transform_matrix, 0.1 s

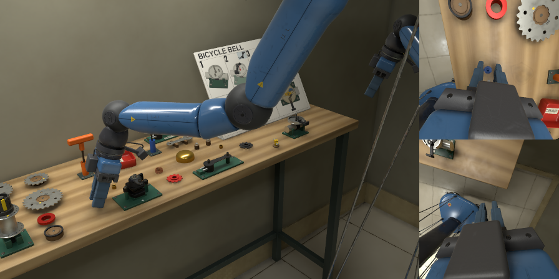R 460 -271 133, 27 21 -94, 62 -79 0, 14. L 419 636 25, 1 36 -93, 100 -4 0, 26. Base. Camera -516 733 603, 83 -36 -43, -42 -91 -4
right matrix: 0.736 0.619 0.272 0.460 0.583 -0.785 0.209 -0.271 0.343 0.005 -0.939 0.133; gripper: 0.014
left matrix: 0.033 0.999 0.013 0.419 0.931 -0.035 0.362 0.636 0.363 0.001 -0.932 0.025; gripper: 0.026
base: 0.000 0.000 0.000

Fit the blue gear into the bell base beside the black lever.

left matrix: 0.033 0.999 0.013 0.419 0.931 -0.036 0.362 0.636 0.362 0.000 -0.932 0.023
